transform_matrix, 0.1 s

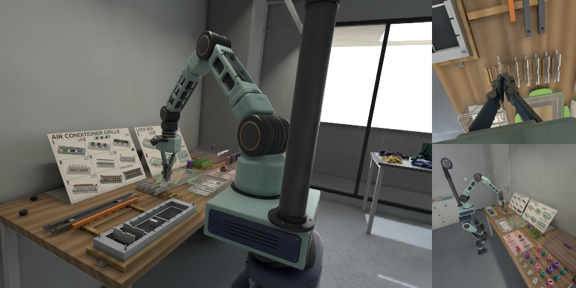R 510 -217 863, 1 0 -100, 100 8 1, 2. Base. Camera -138 610 1211, 44 -88 -17, -88 -46 8
matrix: -0.076 0.997 0.012 0.510 0.997 0.076 -0.005 -0.217 -0.006 0.012 -1.000 0.863; gripper: 0.002
base: 0.000 0.000 0.000

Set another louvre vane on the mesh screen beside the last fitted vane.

matrix: -0.294 0.956 0.009 0.488 0.956 0.294 -0.002 -0.174 -0.005 0.008 -1.000 0.870; gripper: 0.000
